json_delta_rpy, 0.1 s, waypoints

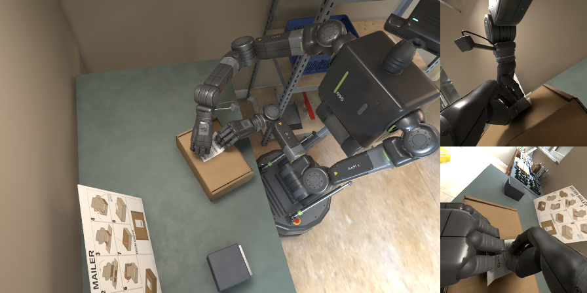R 518 -155 900, -2 -3 -100, 51 86 -3, 14, tips 15 32 125, 21 60 125, 4 61 125, -13 62 122, -28 64 109. L 456 -161 908, 74 1 -67, -67 -1 -74, 0, tips 15 -45 123, 21 -56 125, 4 -55 124, -12 -53 120, -28 -54 109. Base. Camera 802 310 1960, -28 -37 -88, -89 45 9

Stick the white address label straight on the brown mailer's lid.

{"right": {"position": {"x": -0.2, "y": -1.2, "z": -5.8}, "rotation": {"roll": -0.2, "pitch": 0.3, "yaw": 0.0}, "grip": 0.15, "thumb": {"thumb_x": 0.5, "thumb_y": 1.5, "thumb_z": 0.0}, "index": {"index_x": 0.0, "index_y": 3.5, "index_z": 0.9}, "middle": {"middle_x": 0.0, "middle_y": -0.5, "middle_z": -0.3}, "ring": {"ring_x": 0.0, "ring_y": 0.9, "ring_z": -0.1}, "little": {"little_x": 0.1, "little_y": 0.0, "little_z": 0.0}}, "left": {"position": {"x": -0.5, "y": -0.2, "z": 0.5}, "rotation": {"roll": 0.1, "pitch": 0.0, "yaw": -0.1}, "grip": 0.01, "thumb": {"thumb_x": 0.5, "thumb_y": 0.6, "thumb_z": 0.0}, "ring": {"ring_x": 0.0, "ring_y": 1.1, "ring_z": -0.1}}, "base": {"forward": -0.2, "left": -0.4, "turn_left": 0.0}}
